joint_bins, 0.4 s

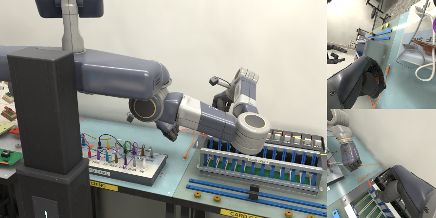R joints 85 80 -79 93 105 -72 -19, 445 -349 206, -13 21 -97, 88 47 -1, 12, tips 15 28 124, 15 66 125, 7 44 74, -10 40 66, -21 39 59. L joints 5 72 -94 73 95 -40 -70, 458 -171 76, 38 -23 -90, 50 87 -1, 0, tips 17 -38 106, 20 -51 108, 7 -44 65, -10 -42 58, -21 -40 53. Torso joints 560. Base. Camera -829 -551 787, 88 28 -39, 31 -95 1

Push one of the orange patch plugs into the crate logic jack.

94 114 118 101 145 130 155 33 128 128 128 128 128 128 128 128 128 128 128 128 128 128 128 152 110 140 140 143 129 43 0 128 128 128 128 128 128 128 128 128 128 128 128 128 128 128 128 128 128 128
